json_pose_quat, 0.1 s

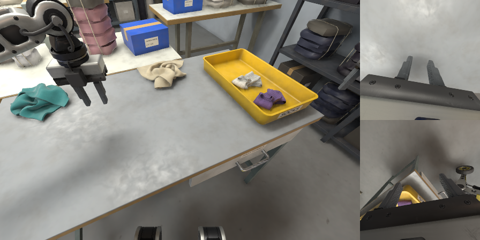R 487 -539 850, 0 0 -100, -100 1 0, 90. L 456 242 862, 0 0 -100, 19 -98 0, 36. Base. Head 0 49. Camera 118 -1 1160, 66 0 -75, 0 -100 0
{"right": {"position": [0.487, -0.539, 0.850], "rotation": [0.001, -0.704, 0.710, 0.000], "gripper": 0.090}, "left": {"position": [0.456, 0.242, 0.862], "rotation": [0.002, -0.995, -0.098, 0.001], "gripper": 0.036}, "base": [0.000, 0.000, 0.000], "head": [0.000, 0.850]}

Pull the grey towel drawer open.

{"right": {"position": [0.488, -0.538, 0.851], "rotation": [0.000, -0.705, 0.710, 0.000]}, "left": {"position": [0.456, 0.243, 0.862], "rotation": [0.001, -0.995, -0.098, 0.001]}, "base": [-0.002, 0.000, -0.033], "head": [-0.001, 0.853]}
